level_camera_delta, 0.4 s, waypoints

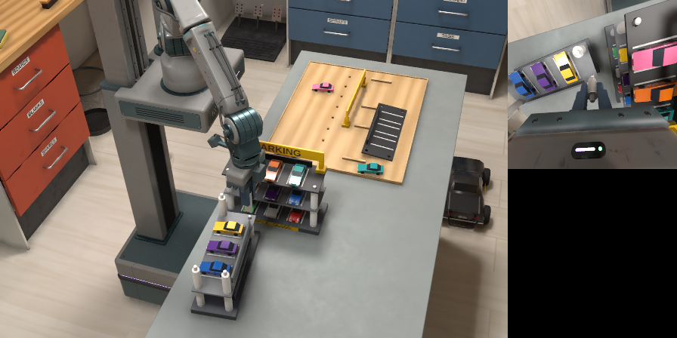R -57 1061 1059, 0 100 0, 47 0 88, 17. Base. Camera 2041, -3 67 74, 100 4 0

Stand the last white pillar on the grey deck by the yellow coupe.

R500516502500500500483 B500500500
